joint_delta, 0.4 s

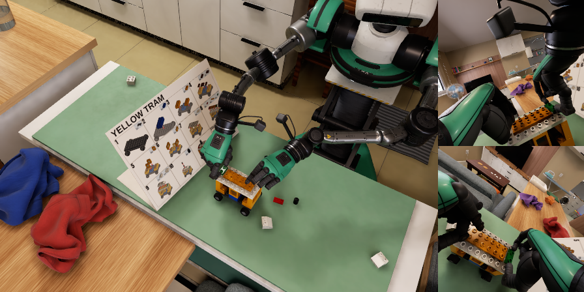R joints 90 22 -40 51 44 -78 17, 761 -225 112, -4 9 -100, 100 -2 -4, 16, tips 16 25 107, 17 67 108, 6 45 62, -10 43 55, -22 42 50. L joints 96 6 -82 62 14 -35 87, 768 -128 144, 53 -43 -73, -79 4 -61, 0, tips 21 -44 80, 17 -48 124, 6 -44 74, -10 -40 66, -22 -39 59. Torso joints 149. Base. Camera 1292 96 1017, -53 -33 -78, -53 85 0

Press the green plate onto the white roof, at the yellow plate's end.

R499497499494499505499485t500509496i502489495m500499501r500500500l500500500 L500499500498500501500500t501500500i500500500m500500500r500500500l500500500 B500500500
